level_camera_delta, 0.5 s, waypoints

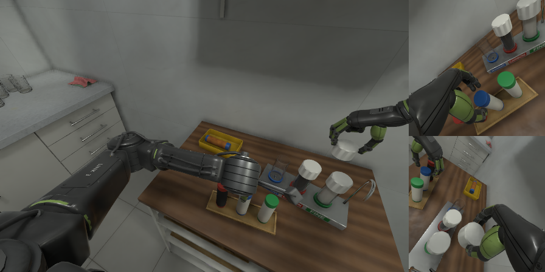R 429 355 361, 1 100 -1, -76 1 64, 51, tips 15 14 124, 23 79 126, 6 80 125, -10 43 56, -22 41 51. L 130 467 278, 0 100 -1, -45 -1 -90, 47, tips 15 -15 124, 24 -78 125, 7 -78 125, -10 -40 66, -21 -39 60. Base. Head 19 41. Camera 610, 0 66 75, 100 0 0

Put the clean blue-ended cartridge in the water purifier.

R501500500500500500485t502523495i499489499m500488497r500499500l501499501 L500511500500500500494t500495500i500505500m500505500r500500499l500500500 B500500500 E500500
